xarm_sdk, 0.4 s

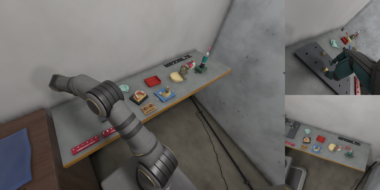R 548 20 50, -1 -2 -100, -8 -100 2, 12, tips 13 22 104, 13 57 105, 6 36 62. Base. Head -39 48. Camera 1 109 608, 52 -43 -74, -63 -78 0
arm.set_servo_cartesian([547.8, 20.0, 50.2, 179.1, 0.2, -4.8])
arm.set_gripper_position(126)
arm.move_thumb(13.0, 21.9, 104.2)
arm.move_index(12.5, 56.6, 105.4)
arm.move_middle(5.5, 36.4, 62.2)
base.move(0.0, 0.0, 0.0)
head.move(-39.1, 47.6)

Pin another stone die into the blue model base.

arm.set_servo_cartesian([547.0, 19.8, 28.3, 179.1, 0.2, -4.8])
arm.set_gripper_position(128)
arm.move_thumb(13.0, 21.3, 104.2)
arm.move_index(12.4, 56.4, 105.4)
arm.move_middle(5.7, 36.2, 61.5)
base.move(0.1, 0.2, 0.0)
